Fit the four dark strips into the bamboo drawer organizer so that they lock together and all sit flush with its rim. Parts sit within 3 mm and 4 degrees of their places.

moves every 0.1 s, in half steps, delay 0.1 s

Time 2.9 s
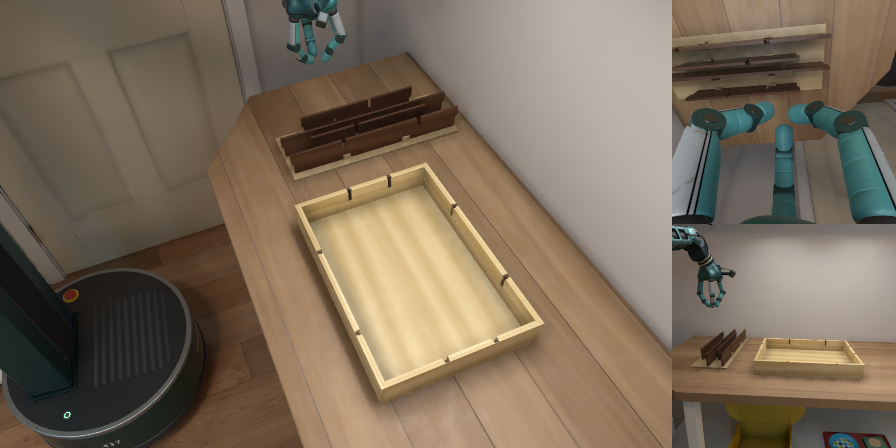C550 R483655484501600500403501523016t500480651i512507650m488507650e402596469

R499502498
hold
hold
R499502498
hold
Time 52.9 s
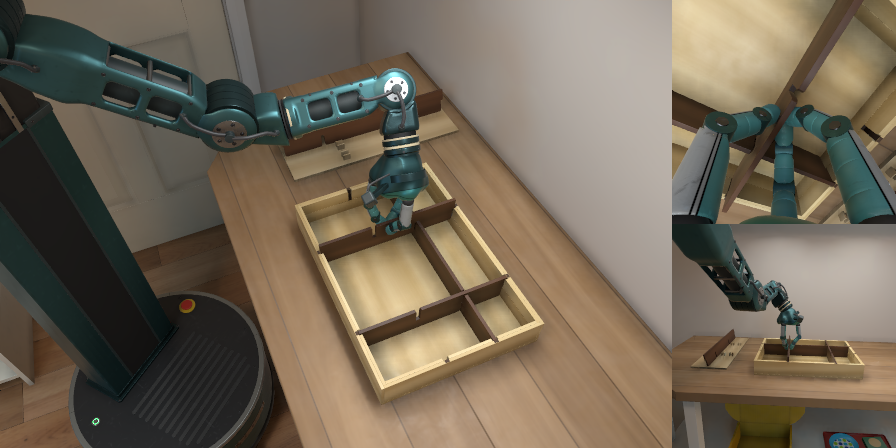C550 R514697414484598493461500592000t500487652i506503652m495503649e452639422

R500500500t499535474i480481483m531476462
Rt499535474i480481483m531476462
Rt499535474i480481483m531476462
R500508500t499535474i480481483m531476462
R500516500t498535474i480481483m531476462
R500518500t498535474i481481483m531476461
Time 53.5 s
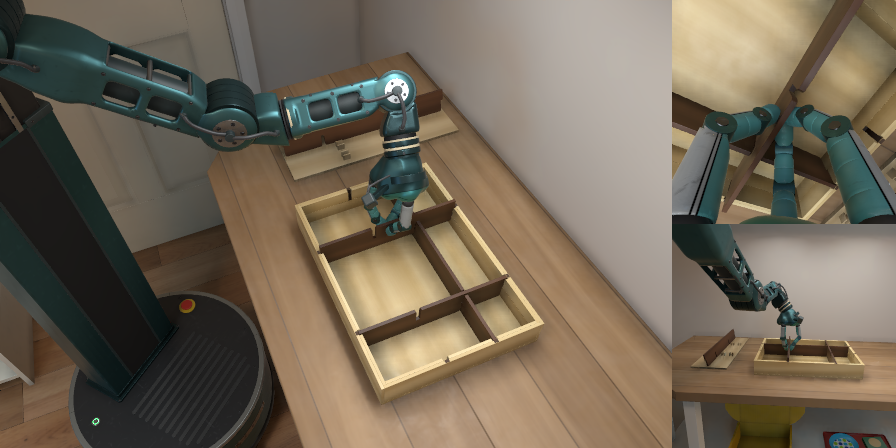C550 R514699414484598493461500592000t500487652i506503652m495503649e452639422

R500518500t498535473i481481483m531476461
R500514500t498535473i481481483m531476461
R502508499t498535473i481481483m531476461
Rt498535474i481481483m531475461
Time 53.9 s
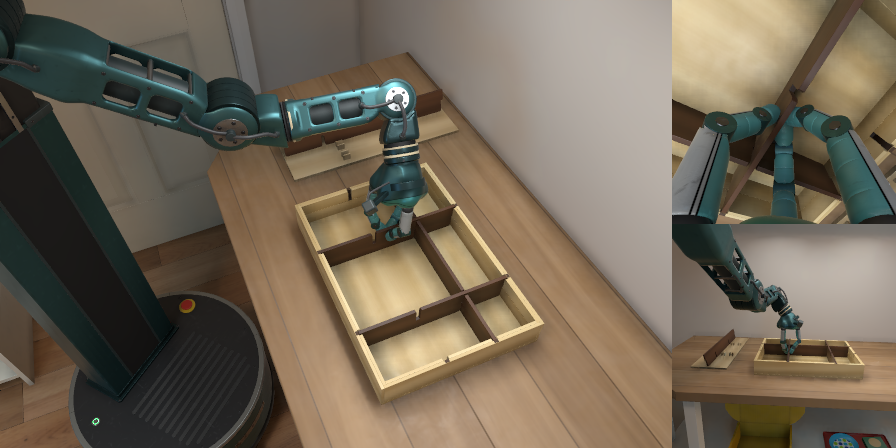C550 R514702414484598493461500592000t500487652i506503652m495503649e452639422

R500502500t498535474i481481484m531475461
Rt498535474i481481484m531475461
Rt498535474i481481484m531475461
Rt499528482i484487489m527482473
Rt500510495i495495497m510492493
Rt500499500i501500500m499500500
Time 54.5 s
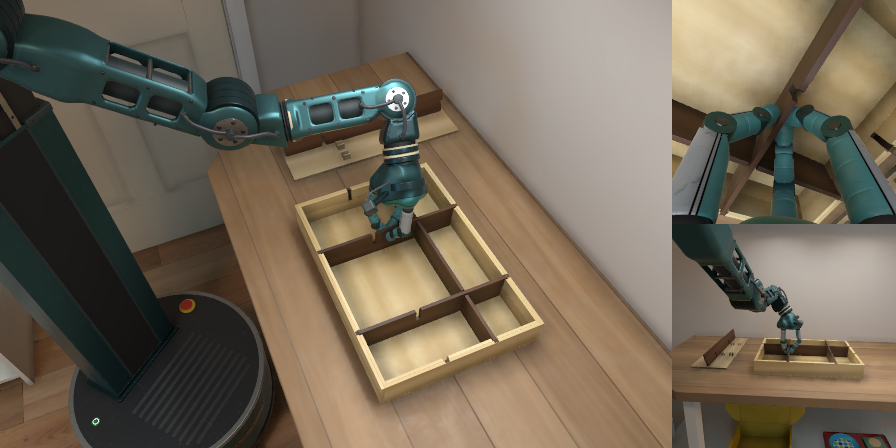C550 R514702414484598493461500592001t500487652i506503652m495503649e452639422

Rt500499500m499501500
Rt500499500i501501500m498501500
Rt500499499i502501499
Rt500495499i506504499m495503500
Rt500493499i511507499m490506501
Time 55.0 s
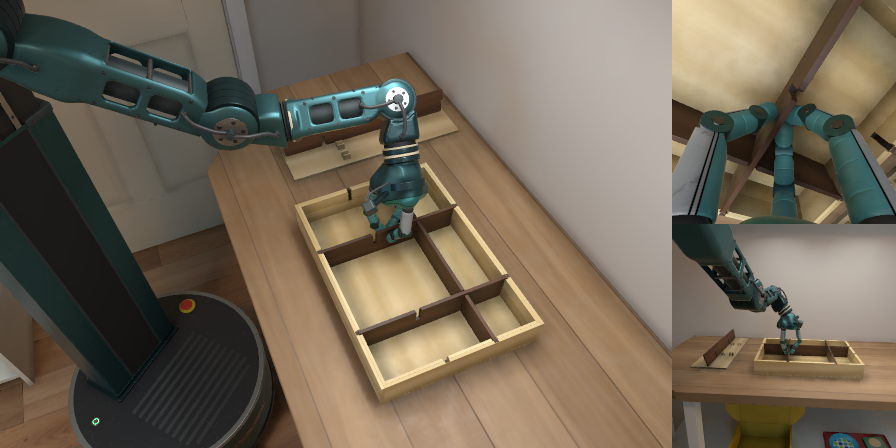C550 R514702414484598493461500592006t500484653i508505652m492504650e452639422

Rt500495500i511506500m489506502
Rt500499500i506503501m494504502
Rt500502501i501501501m498501502
hold
